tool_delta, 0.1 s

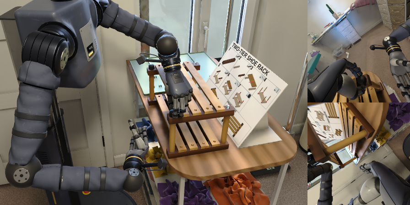R -64 677 883, -20 -56 80, 32 74 60, 96, tips 15 -12 123, 21 106 124, 4 106 125, -13 107 122, -28 104 102. L 65 604 875, -1 100 0, -37 -1 93, 28, tips 15 -25 124, 24 -68 126, 7 -69 125, -10 -40 65, -21 -39 59. Base. Camera 806, 0 55 84, 100 1 0

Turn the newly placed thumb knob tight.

R500500500t500500500i500500500m500500500r500500500l500500500 L500499499501500496492t500495500i500502499m500505500r500500501l500500501 B500500500
